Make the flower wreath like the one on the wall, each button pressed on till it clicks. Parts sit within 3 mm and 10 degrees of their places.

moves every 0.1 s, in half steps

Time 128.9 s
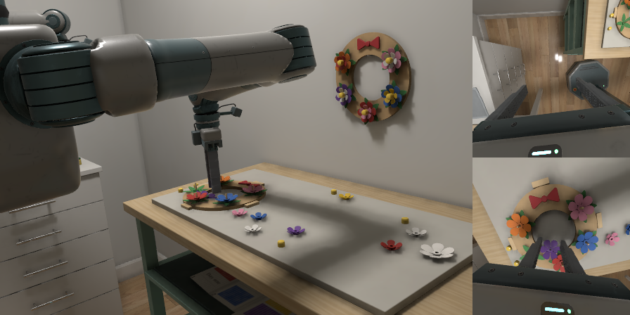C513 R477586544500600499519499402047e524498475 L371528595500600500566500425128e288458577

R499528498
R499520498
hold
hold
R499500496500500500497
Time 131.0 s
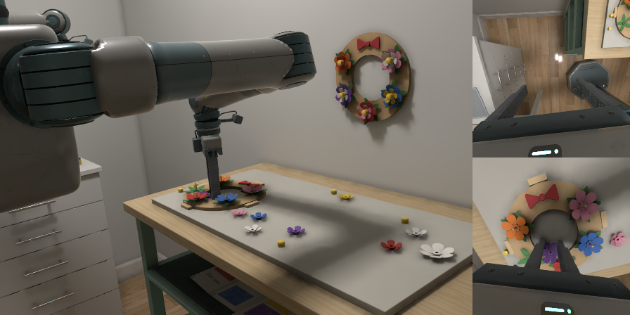C513 R477590544500600500517500401032e523500475 L371528595500600500566500425128e288458577

R499498498500500500497
hold
R504498499
R514498502
R524498505
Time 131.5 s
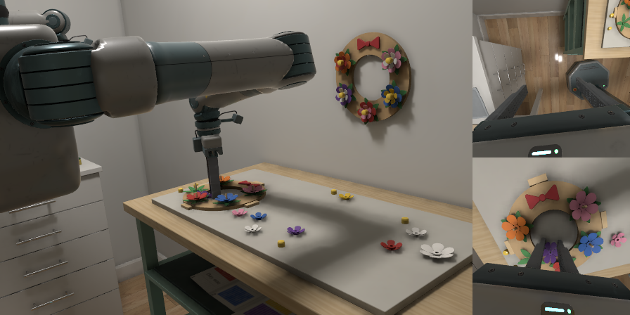C513 R478590544500600500517500401030e523500475 L371528595500600500566500425128e288458577

R530498505
R532498505
R534498506500500500497
R531498507500500500496
R531498507501500498509
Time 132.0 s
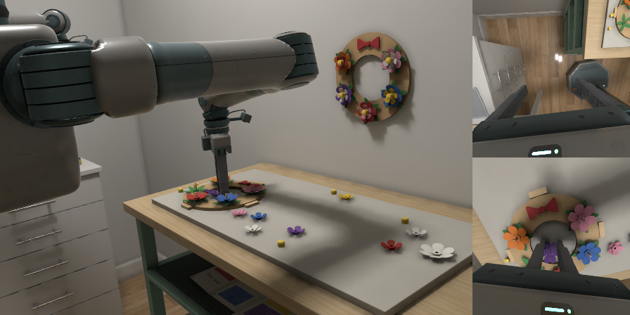C513 R484590546499600499517500401029e524501474 L371528595500600500566500425128e288458577

R525498506501500498497
hold
R508498500500502500533
hold
hold
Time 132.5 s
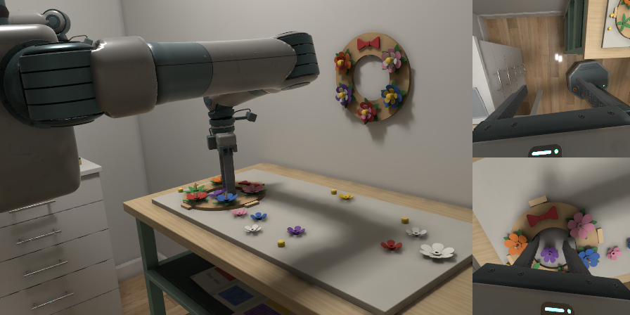C513 R487590547500600499516499401062e525501474 L371528595500600500566500425128e288458577

hold
hold
hold
hold
hold
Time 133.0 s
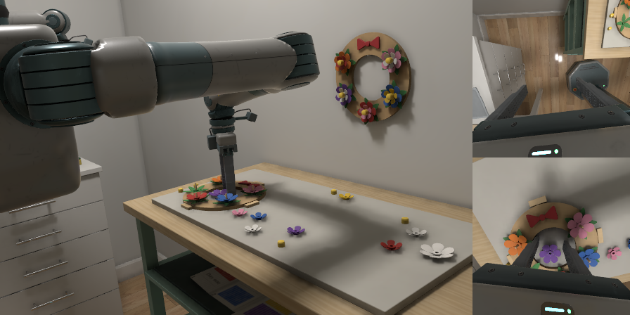C513 R487590547500600499516499401062e525501474 L371528595500600500566500425128e288458577

hold
R499496498
R499484498
R499472498
R492466498502510501500
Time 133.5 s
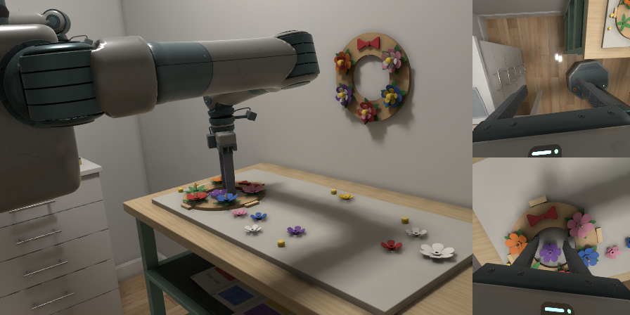C513 R487588547500600499516499401062e525500473 L371528595500600500566500425128e288458577

R487468496502520501500
R477478493500532500500
R472486489500538500500
R466494488500542500500e493488510
R468496488500540500500e493490510
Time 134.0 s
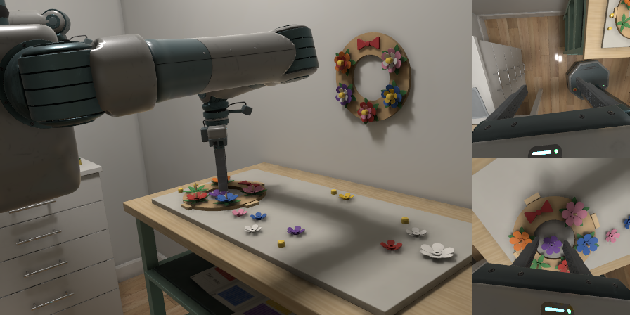C513 R483584546500600500497500400063e524497474 L371528595500600500566500425128e288458577

R478498491500528500500e492498512
Re496498505
hold
hold
R499498498
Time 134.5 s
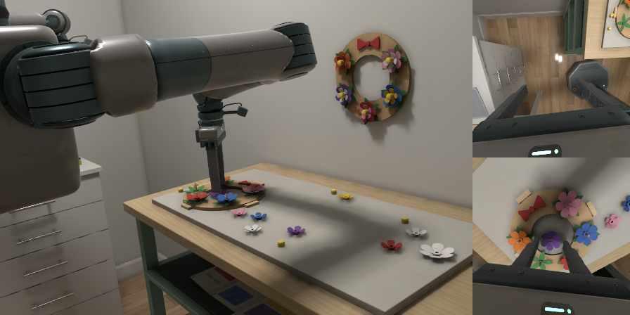C513 R480584545500600500484500401063e524496475 L371528595500600500566500425128e288458577

hold
R499500498
R499508498
R501520498
R501528498
R501528498
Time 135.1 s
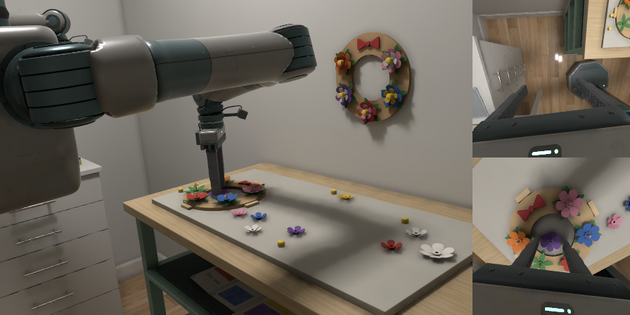C513 R480586545500600500485500401063e524498475 L371528595500600500566500425128e288458576

R499520498
hold
hold
R501500498500498500497
hold
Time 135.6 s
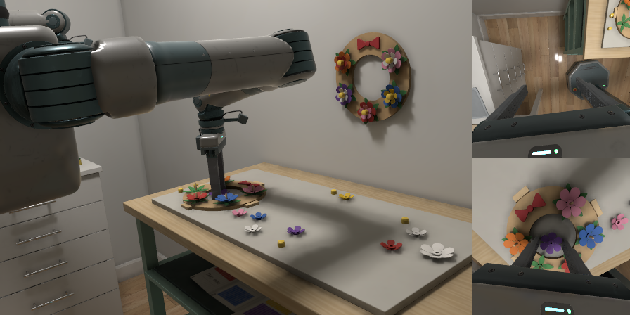C513 R480589545500600500485500401060e523499475 L371528595500600500566500425128e288458576

R501500498500500500497
hold
R499500496501500498497
hold
R499498496500500500497
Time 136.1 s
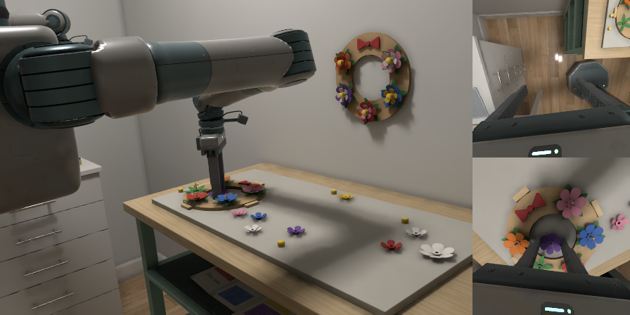C513 R480589545500600500485500401054e523499476 L371528595500600500566500425128e288458576

hold
R501498498
R501498498502500501500
R501498498502500501497
R499498498502500501496
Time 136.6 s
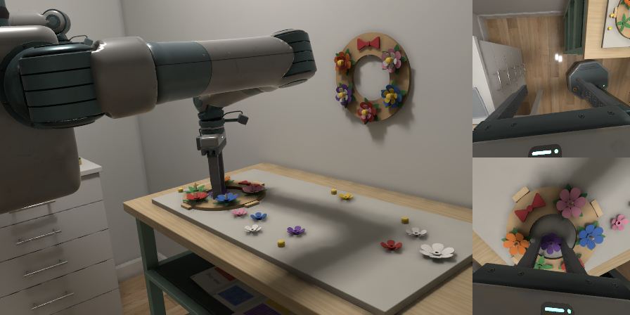C513 R480589545500600500485500401051e524499475 L371528595500600500566500425128e288458576

R499498498500500500500
hold
hold
R501482498500500500497
R499464498500498500496
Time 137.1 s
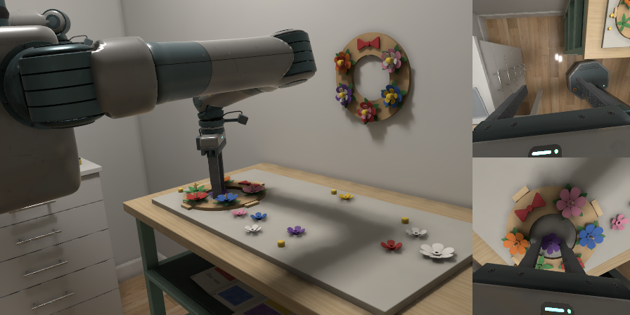C513 R480589545500600500485500401047e524499475 L371528595500600500566500425128e288458576

R491438501500494500509
R481424507500486500497
R462430516500474500500
R446444525500462500500
R432472530500454500496
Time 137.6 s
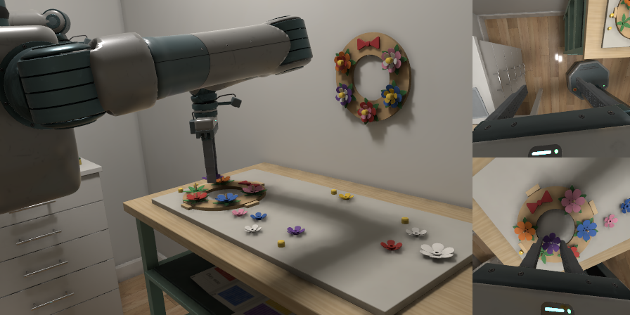C513 R475577547500600500496500400044e522493478 L371528595500600500566500425128e288458576

R427490534500452500509
R437510529500458500497
R452522521500466500500
R472520510502478501500
R487512502502490501496
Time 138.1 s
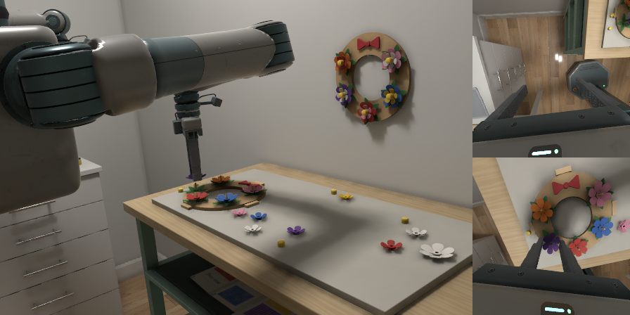C513 R464578553500600499523499403042e515494486 L371528595500600500566500425128e288458576

R494504498502496501509
R499500498500500500497
R499498498500500500500
hold
R501498498500500500496
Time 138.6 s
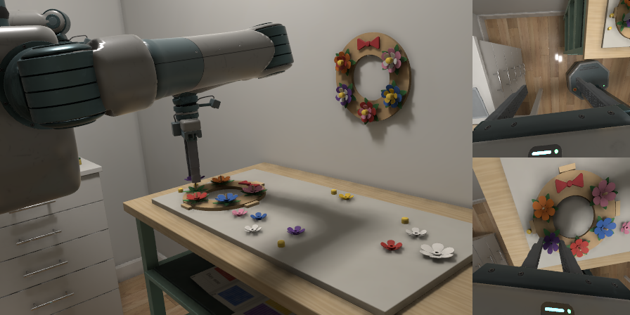C513 R463579553500600500525500403040e514495487 L371528595500600500566500425128e288458576

R501498498500500500509
R501498498500500500497
R499498498500500500496
R499498498500500500509
R499498496500500500497
